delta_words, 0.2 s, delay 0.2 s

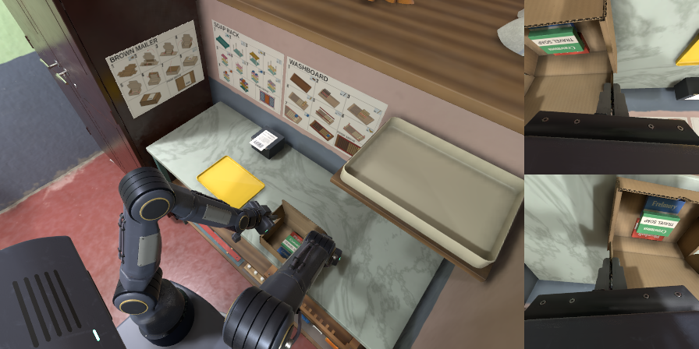R 198 887 363, 26 91 33, -86 6 51, 2. L 41 917 506, 55 71 44, -58 -5 81, 2. Base. Camera 1845, 0 80 60, 100 0 0

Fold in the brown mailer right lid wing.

R left 9 down 3 away 4 tipaway 4 cw 16 tipleft 2 close 2 L right 9 down 5 near 11 tipnear 2 ccw 15 tipright 4 close 2 B500500500
